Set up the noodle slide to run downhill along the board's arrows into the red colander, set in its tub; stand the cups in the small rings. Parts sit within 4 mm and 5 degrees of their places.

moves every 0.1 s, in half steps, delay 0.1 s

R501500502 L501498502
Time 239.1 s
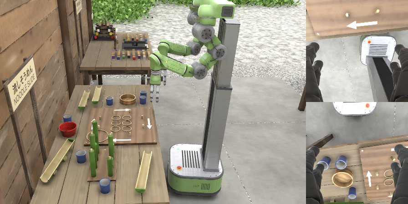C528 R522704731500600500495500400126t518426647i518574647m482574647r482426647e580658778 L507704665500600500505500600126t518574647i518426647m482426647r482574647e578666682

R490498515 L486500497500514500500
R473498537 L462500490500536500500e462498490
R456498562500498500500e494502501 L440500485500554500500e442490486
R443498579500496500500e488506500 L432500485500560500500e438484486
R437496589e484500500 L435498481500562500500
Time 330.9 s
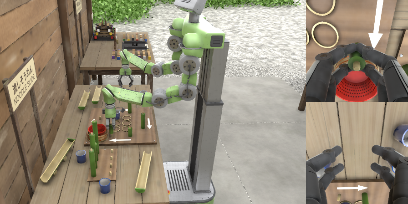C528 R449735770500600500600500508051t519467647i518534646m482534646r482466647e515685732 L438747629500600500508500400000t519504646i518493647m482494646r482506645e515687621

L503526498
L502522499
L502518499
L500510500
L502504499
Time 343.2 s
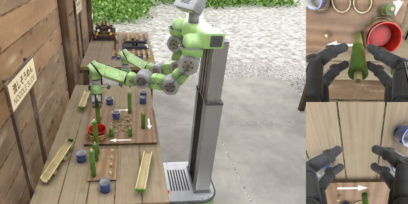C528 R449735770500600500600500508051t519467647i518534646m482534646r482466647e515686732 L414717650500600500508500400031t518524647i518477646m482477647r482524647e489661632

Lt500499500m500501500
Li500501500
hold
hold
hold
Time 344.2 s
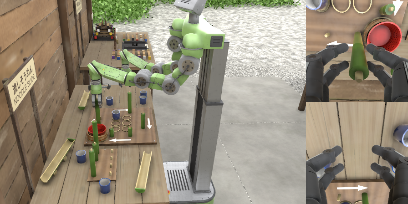C528 R449735770500600500600500508051t519467647i518534646m482534646r482466647e515686732 L414716650500600500508500400030t518523647i518477646m482477646r482523646e489661632

hold
hold
hold
hold
hold
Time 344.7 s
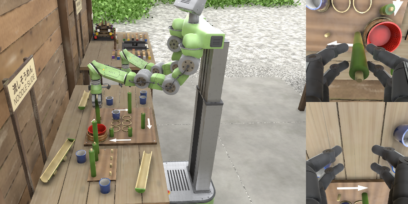C528 R449735770500600500600500508051t519467647i518534646m482534646r482466647e515686732 L414716650500600500508500400030t518523647i518477646m482477646r482523646e489661632

hold
hold
hold
hold
hold
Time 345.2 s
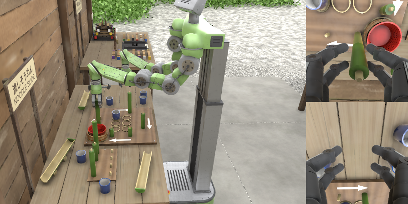C528 R449735770500600500600500508051t519467647i518534646m482534646r482466647e515686732 L414716650500600500508500400030t518523647i518477646m482477646r482523646e489661632

hold
hold
L503472498t500502500i500497500m500497500r500502500
L503444498
L503424498t500502500m500498500r500502500
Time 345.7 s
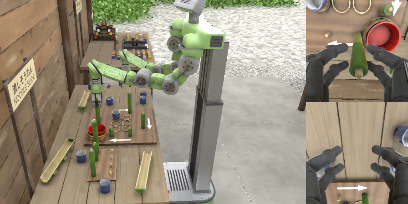C528 R449735770500600500600500508051t519467647i518534646m482534646r482466647e515686732 L414713650500600500508500400032t518524647i518476646m482476647r482524647e489660632

L503426493
L505434481
L506446464
L508456437
L511462414
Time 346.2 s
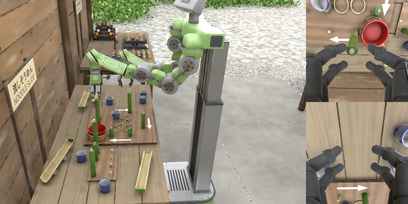C528 R449735770500600500600500508051t519467647i518534646m482534646r482466647e515686732 L415698647500600500508500400035t518525647i518474646m482475647r482525647e489651630

L515470397
Re498498501 L514476388e508500451
L515482386
L514488384
L514496384
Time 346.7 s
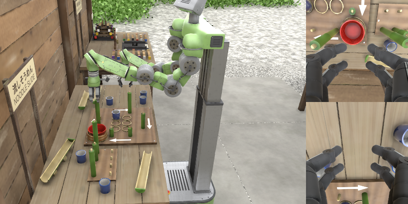C528 R449735770500600500600500508051t519467647i518534646m482534646r482466647e515686732 L418690619500600501508501400035t518525647i518474646m482475647r482525647e492649618

L513502387
L514508396
L512514408
L510524428
L508532448
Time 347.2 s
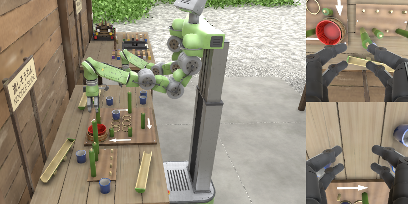C528 R449735770500600500600500508051t519467647i518534646m482534646r482466647e515686732 L421693592501600501508501400035t518525647i518474646m482475647r482525647e494650606

L506538471
L503538489
L502526499
L503508501
hold
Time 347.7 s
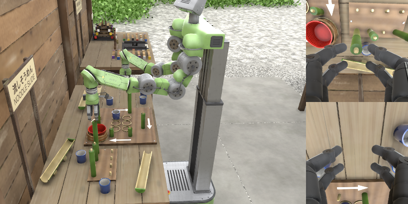C528 R449735770500600500600500508051t519467647i518534646m482534646r482466647e515686732 L421701587501600500508500400035t518525647i518474646m482475647r482525647e494657603

hold
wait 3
L501500502
hold
L503498501
hold
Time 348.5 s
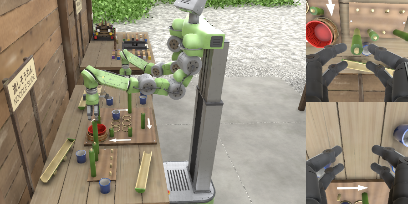C528 R449735770500600500600500508051t519467647i518534646m482534646r482466647e515686732 L421701587501600500508500400035t518525647i518474646m482475647r482525647e494657603

hold
L504518500t500495500i500504500m500505500r500495500
L504540500
L503564501t500495500i500504500m500505500r500495500
L502570499t500495500i500504500m500505500r500495500
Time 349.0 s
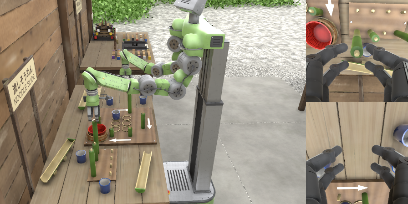C528 R449735770500600500600500508051t519467647i518534646m482534646r482466647e515686732 L422705587501600500508500400029t518522647i518477646m482478647r482522647e495659603

L502562499t500495500i500504500m500505500r500495500
L502540499t500495500i500504500m500505500r500495500
L503520501t500495500i500504500m500505500r500495500
L504506500t500495500i500504500m500505500r500495500
Lt500495500i500504500m500505500r500495500e500512500
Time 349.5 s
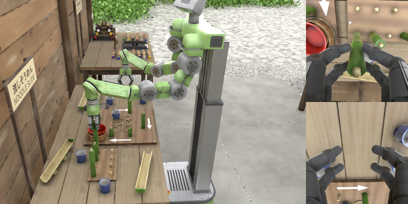C528 R449735770500600500600500508051t519467647i518534646m482534646r482466647e515686732 L421717587501600500508500400017t518515647i518482646m482484647r482516647e496667604

Lt500495500i500504500m500505500r500495500
Lt500495500i500504500m500505500r500495500
Lt500495500i500504500m500502500r500495500
Lt500501500i500504501m500500499r500499500
Li500502500
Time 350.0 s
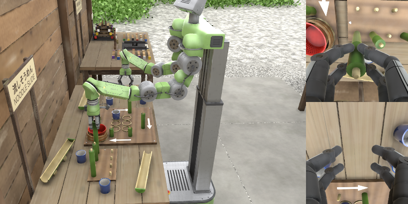C528 R449735770500600500600500508051t519467647i518534646m482534646r482466647e515686732 L422718587500600500508500400003t519507647i518488646m482490647r482509647e496668604

Lt500488494i500516493m500518492r500483492
Lt500476487i500530482m500533481r500467480
L503494501t500470481i500538472m500541471r500460470
L503470501m500538472
L503446501
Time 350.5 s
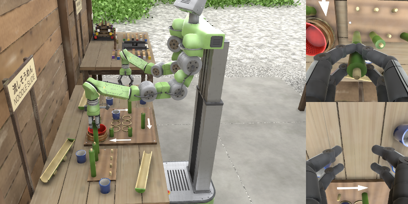C528 R449735770500600500600500508051t519467647i518534646m482534646r482466647e515686732 L422718587500600500508500400000t520503645i518493645m482494645r482505646e496668604

L502432508
L507432519
L510438543e502468520
Re498500501 L514446569e507470531
L516456593
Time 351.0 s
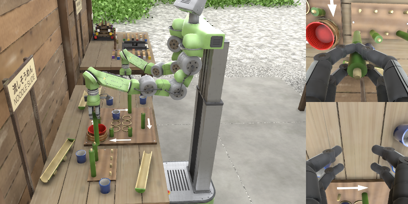C528 R449735770500600500600500508051t519467647i518534646m482534646r482466647e515686732 L422703591500600500508500400000t520502645i518493645m482495644r482505645e496659606

L517464606
L518474611
L515478615
L514486616
L511488615
